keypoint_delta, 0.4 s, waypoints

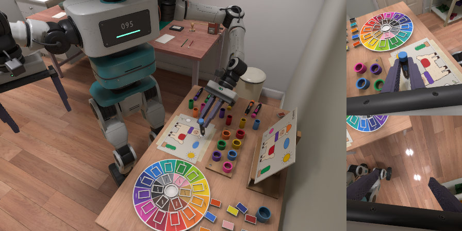R -377 422 439, 0 100 0, -81 0 -59, 128. L 106 647 618, -52 67 -52, -70 0 71, 19. Base. Camera 759, -2 70 72, 100 2 0

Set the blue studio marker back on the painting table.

R500500500 L529464524591566554567566584 B500500500
